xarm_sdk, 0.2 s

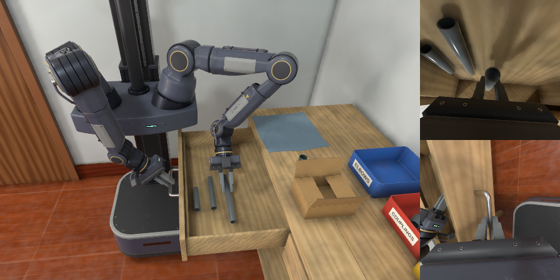R 295 112 678, -1 65 -76, 1 -76 -65, 12. L 349 321 676, 74 0 -67, 0 100 -1, 19. Camera 991 191 1427, -78 8 -62, 10 99 0
right.set_servo_cartesian([294.7, 111.7, 678.3, -139.6, 0.3, 0.7])
right.set_gripper_position(91)
left.set_servo_cartesian([348.6, 321.5, 676.0, -179.6, 47.9, -179.5])
left.set_gripper_position(151)

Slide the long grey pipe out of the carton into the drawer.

right.set_servo_cartesian([296.7, 110.0, 677.6, -139.9, 0.1, 0.4])
right.set_gripper_position(1)
left.set_servo_cartesian([346.1, 321.1, 657.3, -179.6, 47.7, -179.6])
left.set_gripper_position(0)
